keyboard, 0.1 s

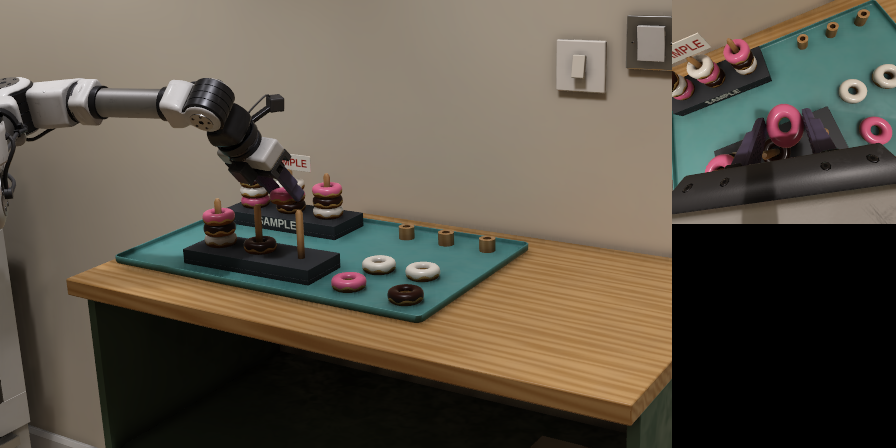R -110 490 1798, 45 76 47, 73 0 -69, 47. Camera 624, -1 29 96, 100 5 0

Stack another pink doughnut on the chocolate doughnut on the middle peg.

> a12 r2 q1 x2
